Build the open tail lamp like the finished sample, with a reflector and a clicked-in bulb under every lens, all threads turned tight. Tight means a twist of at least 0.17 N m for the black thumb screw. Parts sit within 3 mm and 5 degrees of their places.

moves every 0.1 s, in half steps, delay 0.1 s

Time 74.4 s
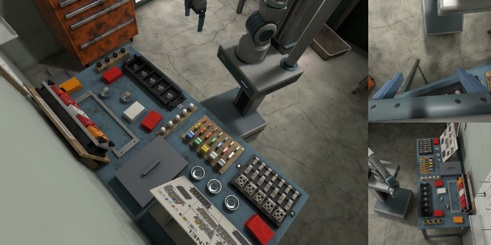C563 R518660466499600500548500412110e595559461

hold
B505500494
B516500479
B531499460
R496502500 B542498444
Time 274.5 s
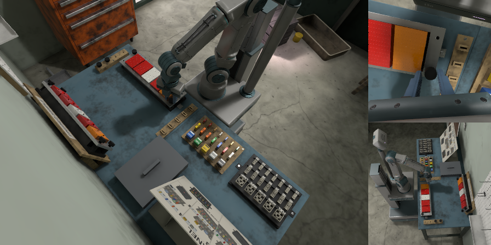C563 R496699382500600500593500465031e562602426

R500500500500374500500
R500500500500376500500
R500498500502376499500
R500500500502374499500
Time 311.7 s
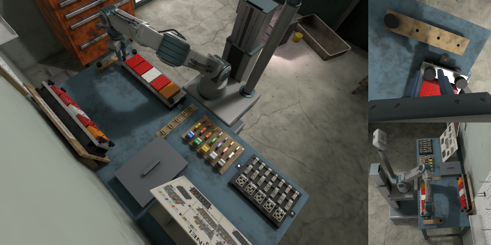C563 R432699444500600500523500597031e498629388

R500502500498374501500e523462543
R500500500498374501500
R500500500500374500500
R500498500500374500500
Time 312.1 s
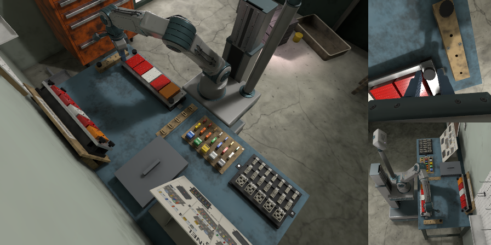C563 R432699444500600500439500579031e503621397

R500500500500374500500
R500500500498376501500
R500500500498376501500
R500498500500374500500
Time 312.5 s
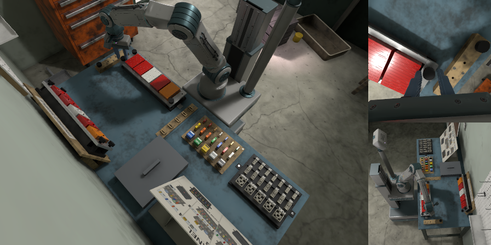C563 R432699444500600500400500503031e507615407

R500500500500374500500
R500500500500374500500e508490528
R500500500500374500500
R500500500500374500500
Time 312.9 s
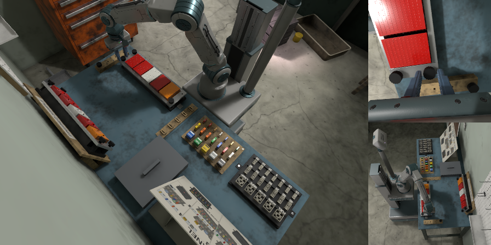C563 R432699444499600500435500424031e510612414

R500500500500376500500
R501500502500376500500
R502500499500374500500
R500498500499374498500
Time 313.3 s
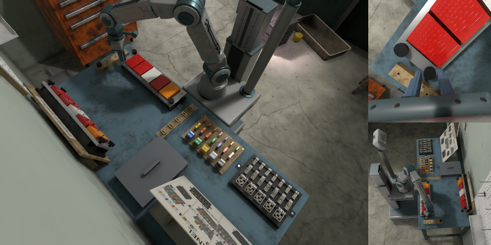C563 R432699444499600500517500401031e511610420

R500500500499374498500
R498500501500374500500
R500500500498374501500
R500498500498374501500
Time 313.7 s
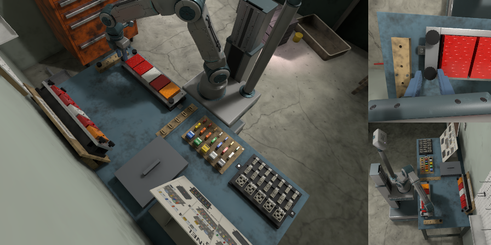C563 R432699444500600500587500451031e512610424

R500500500500376500500
R502500499500376500500
R500500497500374500500
R500500500500374500500
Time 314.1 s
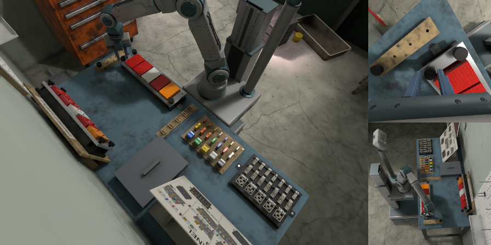C563 R432699444500600500593500537031e512609428

R500500500498374501500
R500500500498382501500
R500500500500424500500
R500500500500470500500
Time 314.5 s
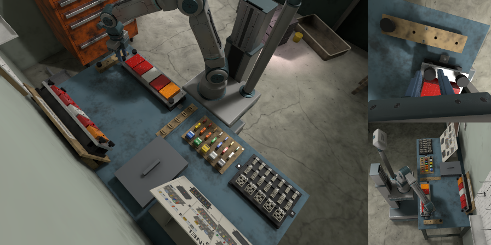C563 R432699444499600500535501594031e513609432

hold
R500498500500500500500
R500498500500508500480
R500500500500546500500
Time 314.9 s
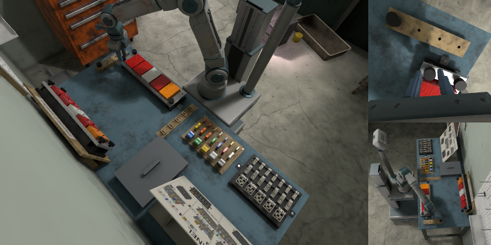C563 R432699444500600500530500596029e513609432

R500500500500590500500
R500500500500614500500
R500500500500620500500e496502477
R499500498500620500500
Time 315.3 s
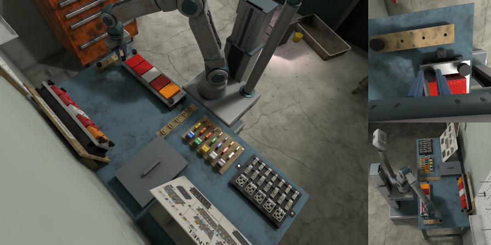C563 R432699444500600500573501569023e513609430

R499500498500618500500
R499500498500618500500
R499500498502620499500
R499500498502620499500
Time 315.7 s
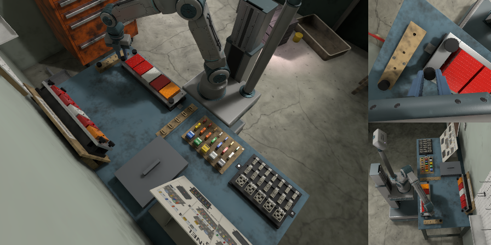C563 R432699444500600499600500492023e513609426

R499500498500618500500
R497500500500618500500
R497500500500620500500
R497500500500620500500
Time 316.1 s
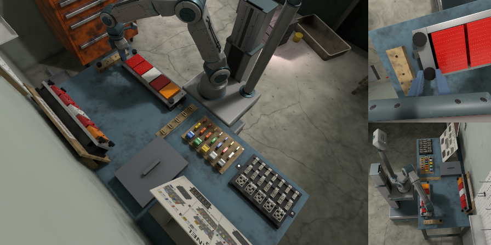C563 R432699444500600500552500414023e512610423

R497500500500620500500
R497500500501620502500
R496500501501618502500
R496500501501618502500e491510468
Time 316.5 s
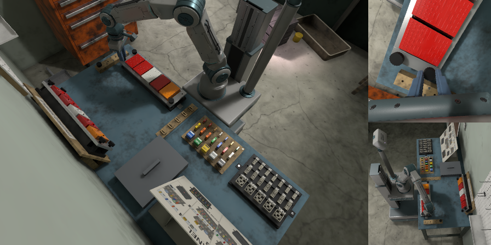C563 R432699444500600500470500405023e511611419

R496500501500620500500
R496500501503620500500
R497500503503620500500
R497500503503618500500
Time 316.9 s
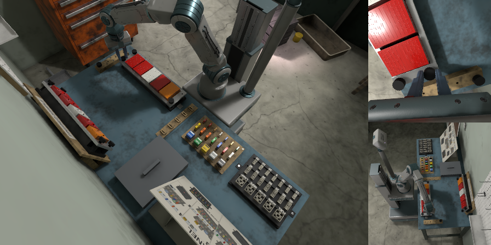C563 R432699444500600499409500459023e509613413

R497500503500618500500
R498500501502620499500
R498500501502620499500e483524455
R500500503502620499500
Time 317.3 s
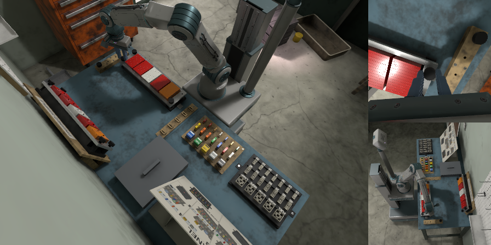C563 R432699444500600499408500540023e507615406

R500498503502620499500
R500498503502620499500
R501498502502618499500
R501498502502618499500
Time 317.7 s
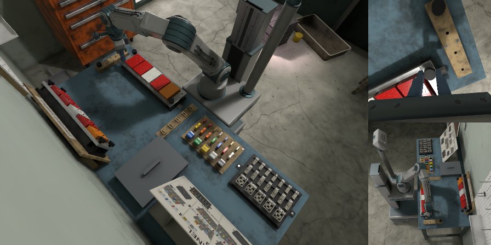C563 R432699444500600499460500591023e503621397

R501498502502616499500
R500498500502600499500e476540460
R500498500501582502500
R500498500500560500500
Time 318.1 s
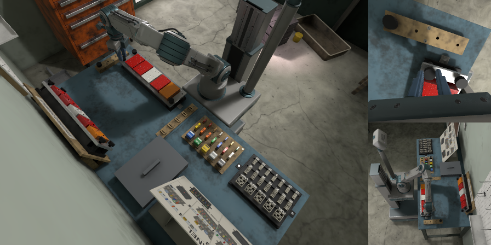C563 R432699444500600500542500591023e499628389

R500498500500542500500
R500498500500524500500
hold
hold
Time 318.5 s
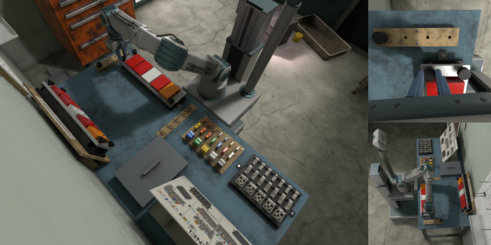C563 R432699444500600500563501577023e497632386

R500498500500502500513
hold
hold
R502500499
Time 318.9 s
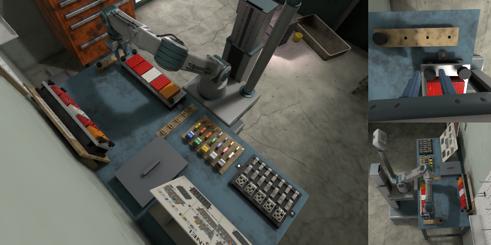C563 R432699444499600500564501577036e497632386

R500498500500494500500
R497486500500468500500
R492474499500438500500e511476522
R485472497500414500500e512472529
R478480495500402500500e508474535
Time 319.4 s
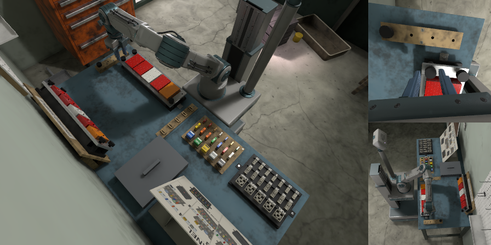C563 R431696444500600500546500589036e498629388

R475490495500398500500
R475496495500398500500
R476500497500398500500
R476500497498398501500
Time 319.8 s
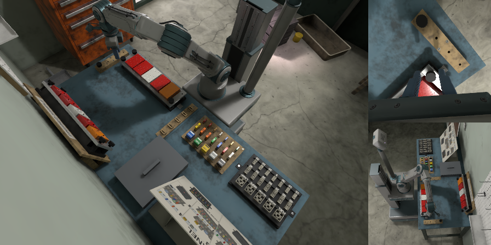C563 R426694443500600500478500597036e499625395

R478502495498398501500
R478502495500398500500
R478504495500398500500
R479504497500398500500e492496525
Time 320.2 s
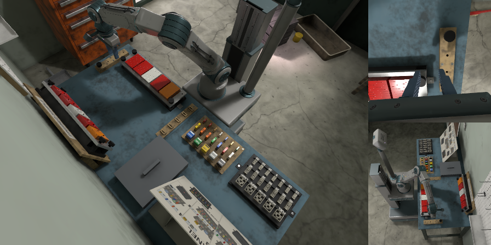C563 R422694442500600500424500565036e499622403

R481506496498398501500e491498523
R479504494498396501500
R479504497500398500500
R479504497500398500500
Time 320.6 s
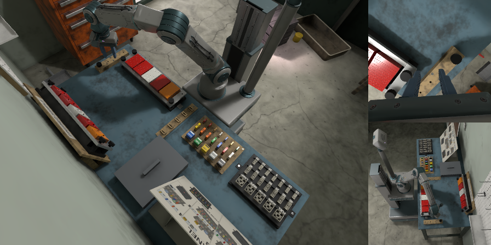C563 R417695441500600500401500490036e497621408

R478506495500398500500
R478504495500396500500
R479504497500398500500
R478506495500398500500
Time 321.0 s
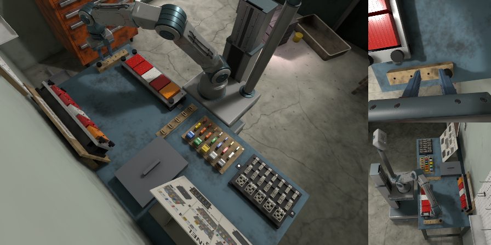C563 R413696440500600500433500426036e495621413

R478506495499398498500
R476506494499396498500
R475506495498398501500
R472506495498398501500
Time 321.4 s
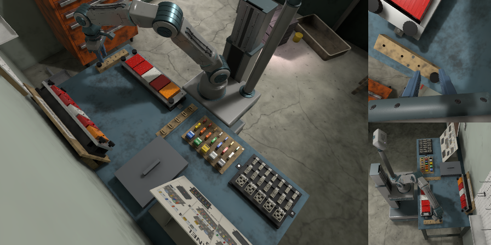C563 R408697439501600500499500400036e492623418

R469506495500398500500e479516515
R469508495500404500500e476520512
R481506496500438500500
R493502498500474500500
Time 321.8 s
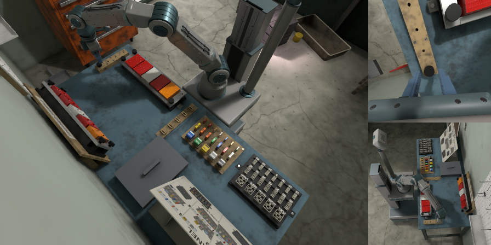C563 R402698438500600500564500423036e488626422

hold
hold
hold
R500520500
R499538498
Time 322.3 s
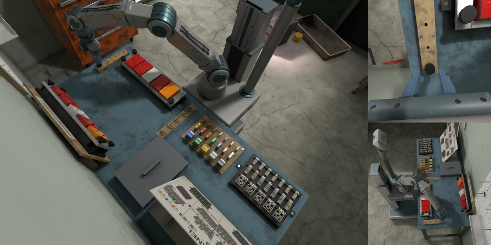C563 R401699438500600500572500431036e487626423

R499542498
R499528498
R502518499
R500512500
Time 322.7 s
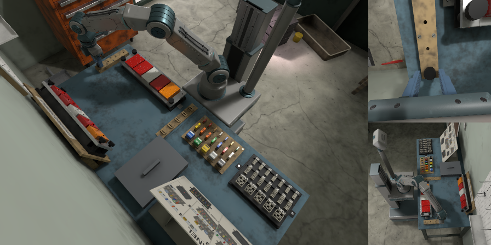C563 R401705438500600500572500431036e485628422

R500506500
hold
hold
hold
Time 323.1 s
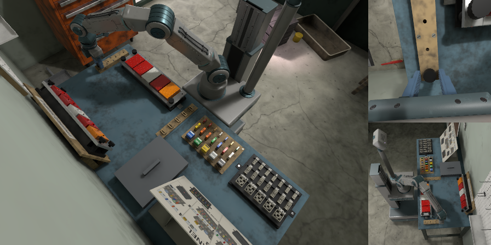C563 R401707438500600500572500431036e485628422

hold
R500500500498500501474
hold
hold
hold
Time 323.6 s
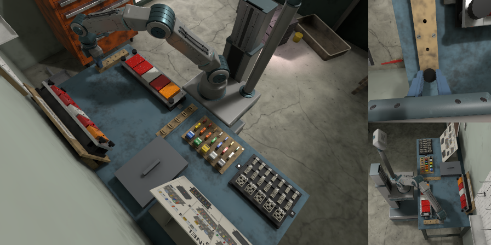C563 R401707438499600499572500431024e485628422

R500484500
R500458500
R503424500
R506398498500496500500
R529402488500488500500
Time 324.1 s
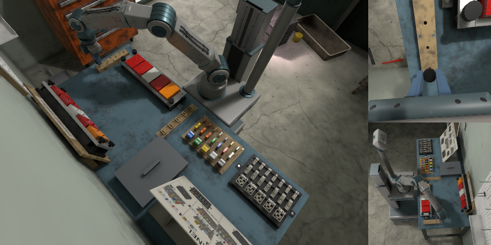C563 R401700437499600499572500431024e487626423

R569432473502476499500
R603466458502464499500
R617486453500458500500
R619498452499454498500
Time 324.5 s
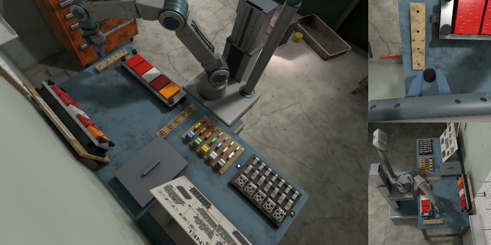C563 R413685433499600500582501443024e500616422

R620500453500452497500
R619502452500448497500
R617500453500446500500
R617500453500444500500
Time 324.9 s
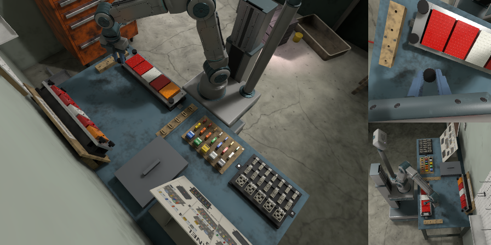C563 R438685423500600500596500474024e523605424

R617500453500444500500
R619502452500444497500
R617500453500444497500
R617500453499446498500
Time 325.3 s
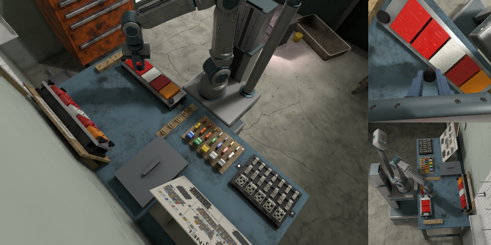C563 R462685414499600500599501513024e545601430

R617500453499448498500
R619500452499450498500
R616500452500454497500
R612508453499458498500
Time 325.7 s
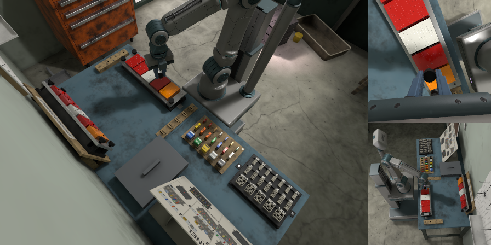C563 R486685404499600500587501549024e564603439

R603518458499464498500
R579534467499472498500
R544548481500484497500
R515544490500492497500
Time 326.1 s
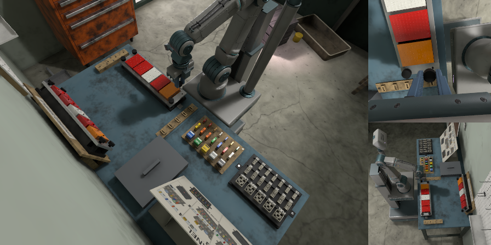C563 R507689396499600500572501570024e575606447

R503524497
hold
hold
hold
